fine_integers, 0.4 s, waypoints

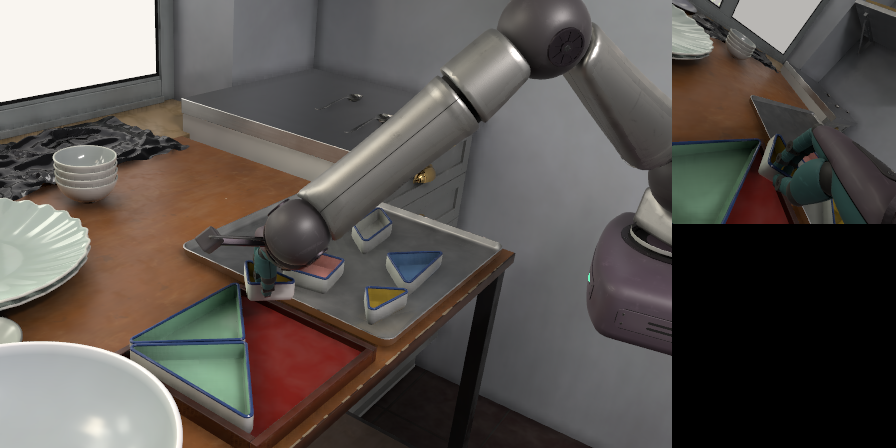R 585 227 904, 15 -23 -96, 54 -80 27, 0, tips 15 39 124, 24 53 126, 6 54 125, -10 43 56, -22 41 51. Base. Camera 166 1032 1435, 33 -84 -42, -91 -40 8
58477,22692,90378,27500,8377,1168,0,1487,3920,12393,2365,5332,12551,623,5413,12486,-990,4256,5614,-2170,4146,5103,0,0,0

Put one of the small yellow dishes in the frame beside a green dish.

58784,22532,87176,27643,8152,1148,0,1690,5217,11935,2189,4580,12264,620,4830,12199,-1002,4282,5603,-2130,4148,5096,-5,-5,0
